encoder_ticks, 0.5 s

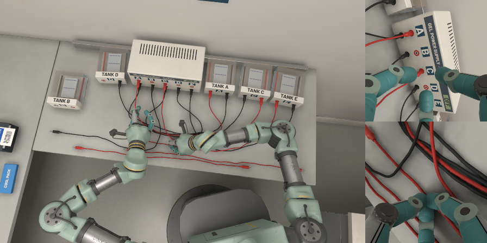R joints 68 16 -85 107 76 -70 -139, 461 120 18, 20 56 -80, -28 -75 -59, 0, tips 0 -6 148, 6 4 148, -5 3 149. L joints 94 57 -105 130 35 -69 -60, 588 213 189, 89 -19 -40, 43 14 89, 26, tips 0 21 146, 18 -11 146, -18 -10 147. Torso joints 306. Base. Camera 250 121 1242, 24 -5 -97, -22 -97 0
2826,2234,1076,3261,2914,1250,468,0,0,-6,148,6,4,148,-5,3,149,3119,2701,856,3523,2446,1260,1361,26,0,21,146,18,-11,146,-18,-10,147,306,0,0,2048

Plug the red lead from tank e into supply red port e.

2823,2250,1073,3285,2910,1245,478,11,0,10,140,-12,-7,136,14,-8,136,3119,2702,856,3523,2446,1261,1360,26,0,20,147,18,-11,146,-18,-10,146,306,0,0,2048
